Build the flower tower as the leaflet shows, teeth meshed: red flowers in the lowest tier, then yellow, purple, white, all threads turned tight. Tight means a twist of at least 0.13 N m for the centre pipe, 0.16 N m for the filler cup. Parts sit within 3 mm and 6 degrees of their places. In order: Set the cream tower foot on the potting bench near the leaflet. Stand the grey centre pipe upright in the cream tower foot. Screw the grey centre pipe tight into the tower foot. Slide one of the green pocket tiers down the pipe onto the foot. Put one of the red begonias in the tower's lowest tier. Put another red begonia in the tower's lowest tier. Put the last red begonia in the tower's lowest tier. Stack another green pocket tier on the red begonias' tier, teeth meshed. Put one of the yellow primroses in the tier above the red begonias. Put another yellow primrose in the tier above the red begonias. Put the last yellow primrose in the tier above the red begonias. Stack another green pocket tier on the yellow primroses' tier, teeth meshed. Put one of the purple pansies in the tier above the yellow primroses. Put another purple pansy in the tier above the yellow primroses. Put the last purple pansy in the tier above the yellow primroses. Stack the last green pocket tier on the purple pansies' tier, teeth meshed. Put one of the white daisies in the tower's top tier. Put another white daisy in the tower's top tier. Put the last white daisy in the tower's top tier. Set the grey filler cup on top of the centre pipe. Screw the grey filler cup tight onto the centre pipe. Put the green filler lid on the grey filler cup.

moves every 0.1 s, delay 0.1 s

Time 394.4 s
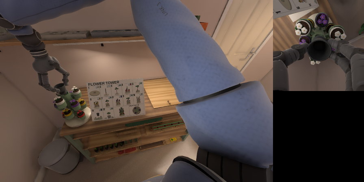C539 R385584365500600499453499412041t500468677i515530678m485532679e494475358 E475539

R497499499501548500500
R498499499501548500500e497517510
R498499499500548500500
R498499499500548500500e497516509
R498499500500549500500
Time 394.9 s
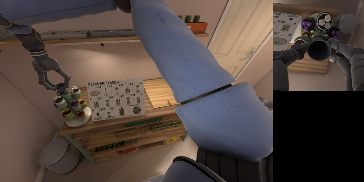C539 R385584365500600499401500486041t500467677i515530678m485531679e494484365 E475539

R498499500501548500500e497513506
R499499500501536500500
R499499500500516500500
hold
hold
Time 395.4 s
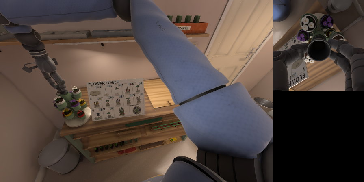C539 R385584365500600500416500554041t500467677i515529678m485531678e494489368 E475539

R499499500501498500500t500506498i500496499m500495498e498495496
R500499501501497500500t500502500i500499500m500499500e498491494
R500499501501497500500t500499500i500501500m500501500
R500499501501494500500t500498500i500503500m500503500
R500499500500477500500t500497500i500503500m500504500
